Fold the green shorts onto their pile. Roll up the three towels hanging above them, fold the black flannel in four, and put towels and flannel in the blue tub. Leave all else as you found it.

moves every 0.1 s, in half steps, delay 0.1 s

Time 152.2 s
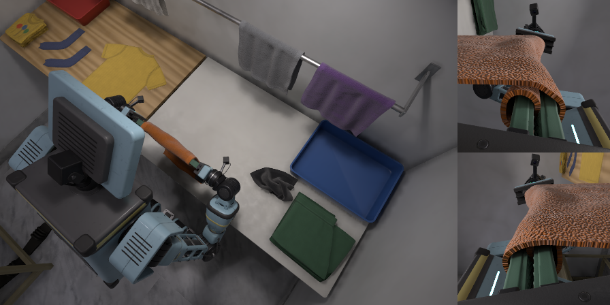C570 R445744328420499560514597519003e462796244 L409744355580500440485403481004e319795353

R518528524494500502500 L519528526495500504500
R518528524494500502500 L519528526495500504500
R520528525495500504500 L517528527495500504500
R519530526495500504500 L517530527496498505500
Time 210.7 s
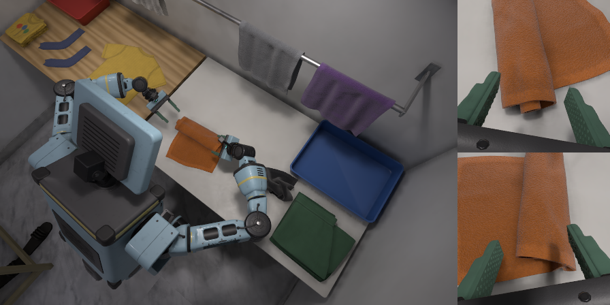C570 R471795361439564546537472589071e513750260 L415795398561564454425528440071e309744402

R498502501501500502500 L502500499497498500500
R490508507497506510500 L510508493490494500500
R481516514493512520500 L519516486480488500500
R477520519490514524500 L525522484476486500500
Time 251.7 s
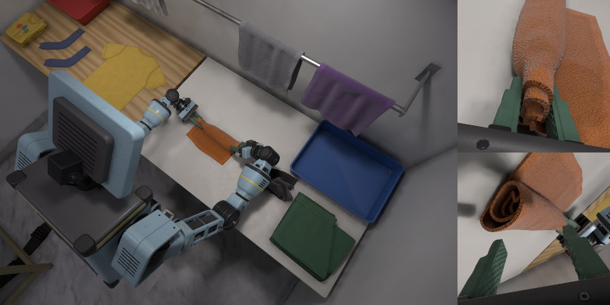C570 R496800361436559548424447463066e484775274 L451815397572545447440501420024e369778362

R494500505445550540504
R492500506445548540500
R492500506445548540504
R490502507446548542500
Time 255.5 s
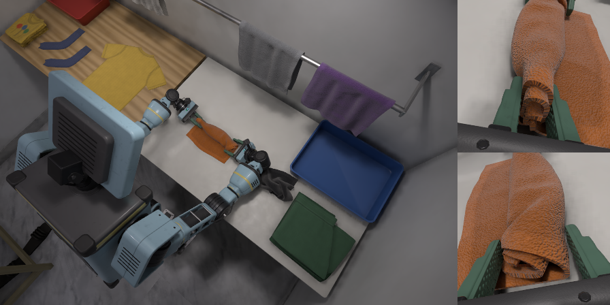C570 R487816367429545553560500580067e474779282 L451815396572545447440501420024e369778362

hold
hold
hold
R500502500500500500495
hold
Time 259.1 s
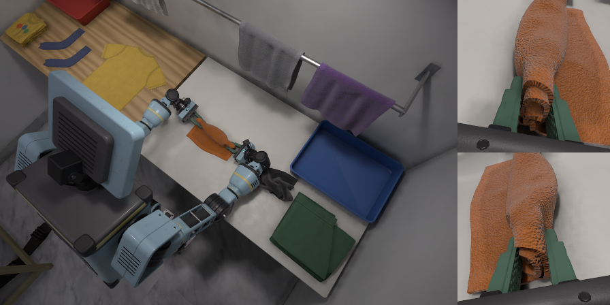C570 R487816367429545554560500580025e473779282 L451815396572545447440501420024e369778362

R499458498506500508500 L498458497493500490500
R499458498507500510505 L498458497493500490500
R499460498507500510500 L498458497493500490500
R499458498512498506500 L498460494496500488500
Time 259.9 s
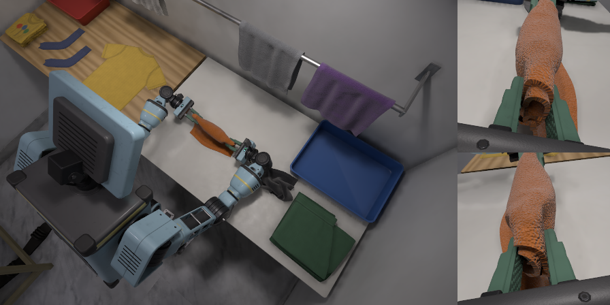C570 R486799366425529559556482581024e472782278 L449799394578529445438518423023e368783357

R491462487560484481505 L489462485538516450500
R491464487559486479500 L489466485539516449505
R495474489557488473500 L492474489543514454500e480510503
R497486492554490468505 L492488493545510460505
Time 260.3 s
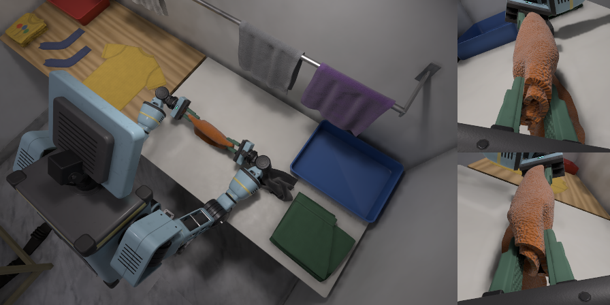C570 R483791363422516560541440569022e470785276 L447791391580516442445560442020e366785355

R496494495552492467500 L495496496547508463500
R496496495551494465500 L498494497549506462505
R499494496551494465505 L496494498549506462500
R499494496553492464500 L495494496550508461500
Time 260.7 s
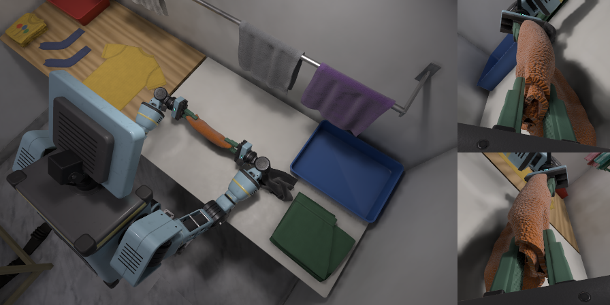C570 R482789362421512560518411542021e469786275 L446789389580513442465589471019e363787355

R498494494553492464500 L495494496550508461500
R498494494551494465500 L495496496549508462505
R498494494551494465500 L495494496549508462500
R498494494551492465505 L495494496550508463500
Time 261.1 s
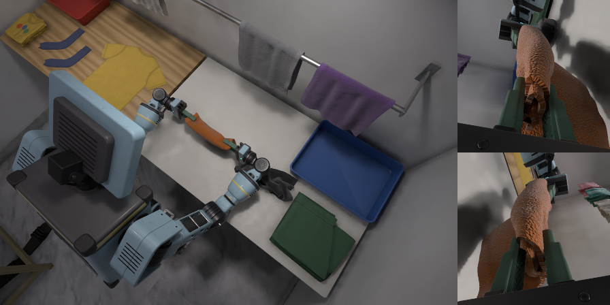C570 R481788361421510561488401501020e468787274 L445787388580510441496599512018e361788354

R498494494551492465500 L495494496549508462500
R498494494553494464500 L495494496549508462500
R498498494552492462500 L495498496550508463500
R498500494549492462500 L495498496552508467505
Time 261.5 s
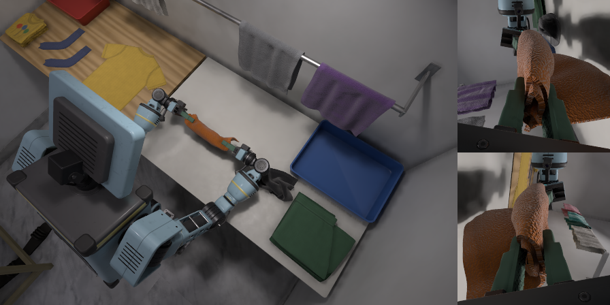C570 R481787360421509560466411468019e468787274 L444786387580509441521589541017e360789354

R499500496548492460500 L496500498552508467500
R499500496549492459500 L496500498554510465500
R501498494549492459500 L494502499554510465500
R501500494548492460500 L494500499552508467500
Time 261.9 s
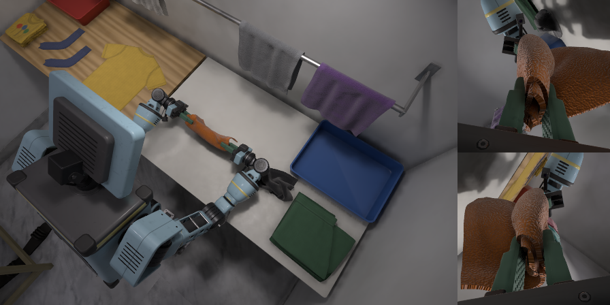C570 R480787359420511559447441439019e468787273 L444786386579511440544559568017e358789355

R501500494549492459500 L496502498552508467500
R499500496549492459500 L494502499554508468500e497500500
R499500496548492460505 L496500501555508467500
R501500494548492460500 L496500501555508467500
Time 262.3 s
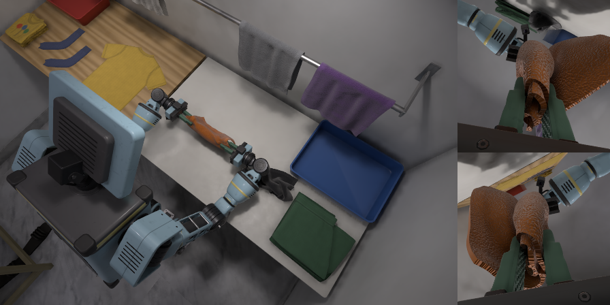C570 R479786358420514559440489421019e468788272 L443786386579514440559511580017e357789355

R501502494549492459500 L494502499552510467500
R499502496546492461500 L496500501549508469500
R502502496527494476500 L497500502533504481505
R503500498510498490500
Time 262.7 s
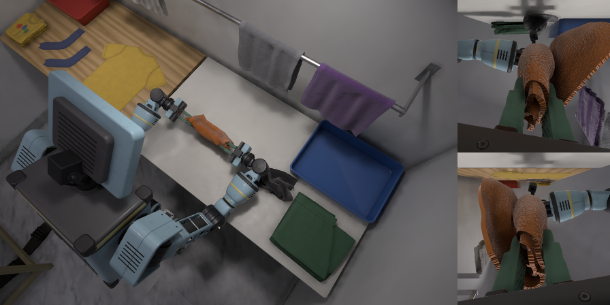C570 R479787358421517559447531421018e468788271 L443786385579517441561468573016e355790355

hold
hold
L497500502
hold
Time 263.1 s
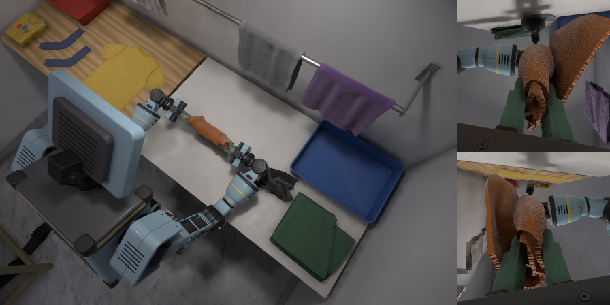C570 R479787358421517559448534421018e468788271 L443786385579517441561466572016e355790355

hold
hold
hold
hold
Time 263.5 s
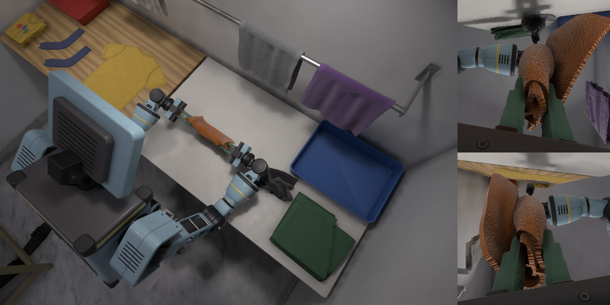C570 R479787358421517559448534421018e468788271 L443786385579517441561466572016e355790355

hold
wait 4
R502516496499498488500 L497516502511502505500
R502532496497496480500 L496532501520504510500
R502538496497496475500 L496540501523504511500
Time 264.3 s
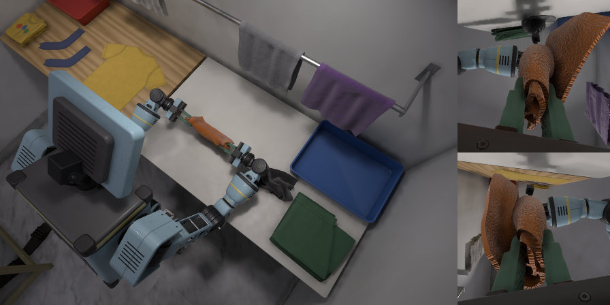C570 R479788358421519559450535421018e468788270 L443787385579519441561465571016e355790355

R502538496496496474500 L497540502524502512500
R502540496496498474500 L494542502524502512500
R503540498496496474500 L495540504524504512500
R511536505498496477500 L501536514521504512500
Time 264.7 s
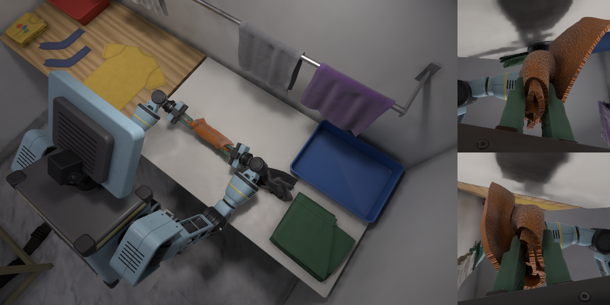C570 R478796357425534556458541419018e469788269 L443795384575534444566458563016e353790356

R518532514497496480500 L509532526519504509500
R523532521499496481500 L511532529518504507500
R524530522499496481500 L512530531518504507500
R523530521499494481500 L512528531518504507500
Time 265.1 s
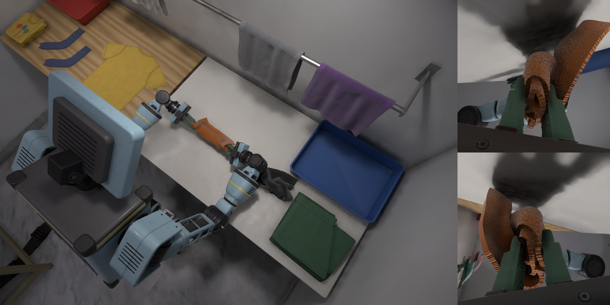C570 R481803361429545553467546417018e471786271 L445803387572545446570454555016e354788360

R524528520499494481500 L512528531518504507500
R523524521499496486500 L512524531514504505500
R524520522500496490500 L514520529511504505500
R525518521500496490500 L512516531510504503500
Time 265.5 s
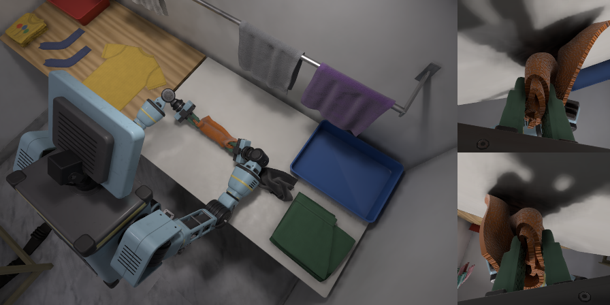C570 R484808366432552551476550417018e474782276 L449808392568552449573450547016e358783364

R525516521502496489500 L512516531511504502500
R524516522502496489500 L514516532511502502500
R521516519500496490500 L512516531510502503500
R515512511 L505510521508502504500
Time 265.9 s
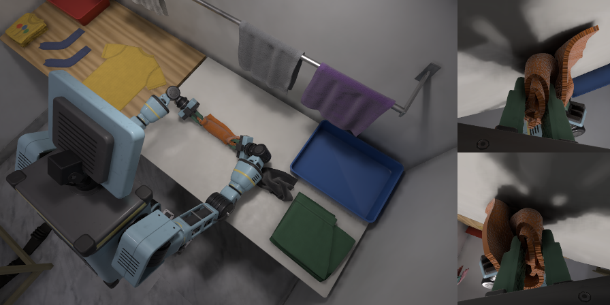C570 R489812372433555550482553417018e478773285 L453812398567555450574447541016e364775370

R510506503496500495500
R508504497 L496504505
hold
R506502495496502501500 L495502504498498504500
